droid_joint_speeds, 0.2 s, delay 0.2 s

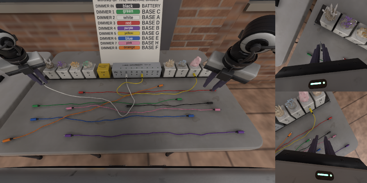R joints 119 61 -120 119 -97 80 94, 453 -322 148, 24 -18 -96, -60 -80 0, 26. L joints 86 66 -90 85 -107 81 57, 526 498 96, 17 22 -96, 61 -79 -7, 11. Torso joints 289. Base. Head 0 53. Camera 145 0 510, 61 0 -79, 0 -100 0

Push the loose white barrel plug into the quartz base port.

[0.00, 0.00, 0.00, 0.00, 0.00, 0.00, 0.00, 0.80, -0.06, 0.10, 0.00, -0.08, 0.05, -0.20, -0.87, 1.00, 0.000, 0.000, 0.000, 0.00, 0.00, 0.00]
